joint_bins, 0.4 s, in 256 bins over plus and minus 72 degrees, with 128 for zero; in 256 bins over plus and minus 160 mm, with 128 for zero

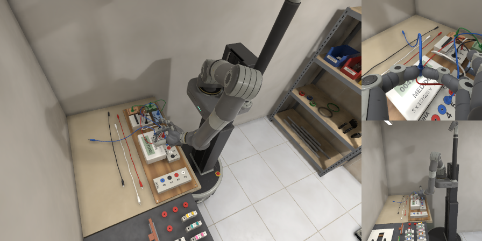R joints -69 53 -12 138 -91 59 -94, 396 62 1036, 58 -67 -46, -77 -63 -6, 4, tips 0 -16 159, 30 93 177, 0 11 161, -30 93 177. Torso joints 962. Base. Camera 631 671 1952, -34 -55 -76, -90 41 11

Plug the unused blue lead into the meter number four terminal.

128 128 128 128 128 128 128 0 128 128 128 128 129 128 128 128 128 128 129 128 128 125 128 128
